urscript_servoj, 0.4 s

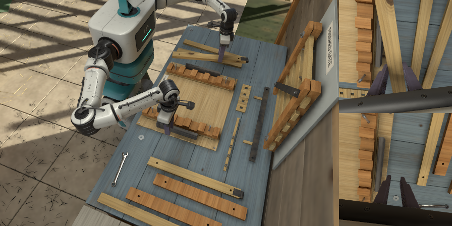R joints 90 71 -82 117 93 -97 46, 391 -330 129, 0 0 -100, 0 -100 0, 26. L joints 86 48 -81 98 88 -95 -116, 482 240 107, 1 -1 -100, -25 97 -1, 39. Torso joints 363. Base. Camera 594 -849 1023, -21 55 -81, 93 36 0
servoj([1.5714, 1.2478, -1.4366, 2.0397, 1.6294, -1.6886, 0.7984]) # right
rq_move(202) # right
servoj([1.5002, 0.8358, -1.4191, 1.7134, 1.5340, -1.6629, -2.0188]) # left
rq_move(177) # left
set_torso([0.363])
set_base([0.000, 0.000, 0.0000])

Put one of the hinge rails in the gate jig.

servoj([1.5552, 0.7625, -1.3911, 1.9372, 1.6199, -1.7301, -1.2262]) # left
rq_move(198) # left
set_base([0.000, 0.000, 0.0001])
